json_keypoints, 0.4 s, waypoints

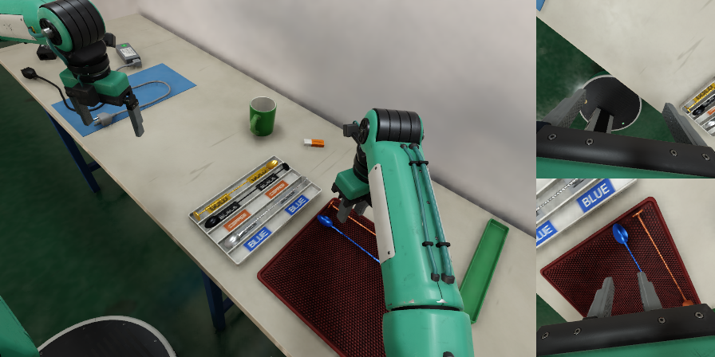R 646 -355 121, 0 0 -100, 90 -43 -1, 34. L 460 147 181, 0 1 -100, 43 -91 -1, 110. Camera 242 -412 614, 55 37 -75, 62 -79 7
{"right": {"points": [646.8, -354.8, 241.0, 621.9, -343.0, 121.2, 670.6, -366.1, 120.9]}, "left": {"points": [460.4, 145.9, 301.1, 488.0, 87.8, 180.7, 432.7, 205.5, 181.5]}}

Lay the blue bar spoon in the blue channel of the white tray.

{"right": {"points": [658.2, -402.9, 237.3, 631.2, -399.7, 117.3, 684.7, -405.8, 117.2]}, "left": {"points": [460.4, 146.0, 301.7, 488.0, 88.0, 181.3, 432.7, 205.6, 182.1]}}
